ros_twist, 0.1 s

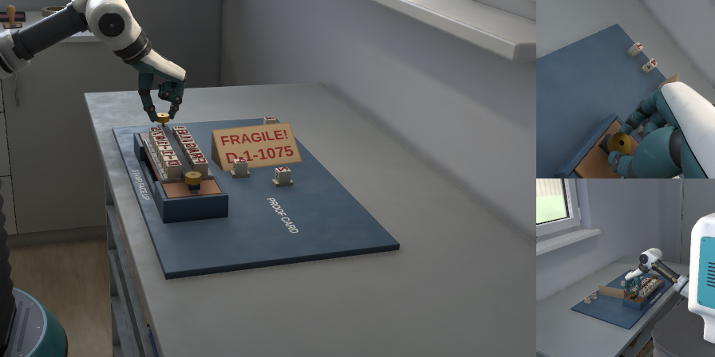R 525 -265 95, 0 0 -100, 92 39 0, 10, tips 15 30 124, 15 65 125, 7 45 62, -10 43 56, -22 42 51. Base. Camera 473 -1571 548, 18 89 -41, 98 -18 5

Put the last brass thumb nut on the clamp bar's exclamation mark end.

twist: {linear: {x: 0.002, y: -0.002, z: -0.025}, angular: {x: 0.03, y: 0.03, z: 0.00}}
gripper: {position: 0.000}
thumb: {thumb_x: 0.000, thumb_y: 0.000, thumb_z: 0.000}
index: {index_x: -0.003, index_y: -0.012, index_z: 0.000}
middle: {middle_x: 0.000, middle_y: 0.000, middle_z: 0.000}
ring: {ring_x: 0.000, ring_y: 0.000, ring_z: 0.000}
little: {little_x: 0.000, little_y: 0.000, little_z: 0.000}
cmd_vel: {linear: {x: 0.000, y: 0.000}, angular: {z: 0.00}}
